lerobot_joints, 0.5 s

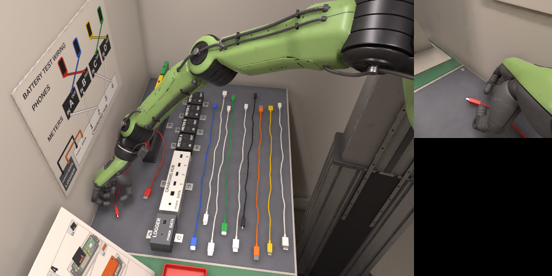R joints -38 56 43 27 111, 171 -664 22, 34 26 -90, 58 -81 -1, 13, tips 17 27 106, 17 67 108, 6 43 74, -10 40 66. Torso joints 849. Base. Camera 581 -275 824, -66 -21 -73, -30 95 0
{"j1.pos": -37.8, "j2.pos": 55.5, "j3.pos": 43.0, "j4.pos": 27.1, "j5.pos": 111.0, "grip.pos": 13, "thumb_x.pos": 17.1, "thumb_y.pos": 27.4, "thumb_z.pos": 106.4, "index_x.pos": 17.2, "index_y.pos": 66.5, "index_z.pos": 108.3, "middle_x.pos": 6.4, "middle_y.pos": 43.5, "middle_z.pos": 74.1, "ring_x.pos": -10.0, "ring_y.pos": 39.9, "ring_z.pos": 66.0, "t1.pos": 849.4, "forward.pos": 0.0, "left.pos": 0.0, "turn_left.pos": 0.0}

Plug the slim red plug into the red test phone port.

{"j1.pos": -39.1, "j2.pos": 56.4, "j3.pos": 48.9, "j4.pos": 17.1, "j5.pos": 118.4, "grip.pos": 5, "thumb_x.pos": 18.1, "thumb_y.pos": 32.4, "thumb_z.pos": 106.4, "index_x.pos": 18.2, "index_y.pos": 60.5, "index_z.pos": 108.3, "middle_x.pos": 6.4, "middle_y.pos": 43.6, "middle_z.pos": 73.5, "ring_x.pos": -10.0, "ring_y.pos": 39.9, "ring_z.pos": 66.1, "t1.pos": 849.4, "forward.pos": 0.0, "left.pos": 0.0, "turn_left.pos": 0.0}
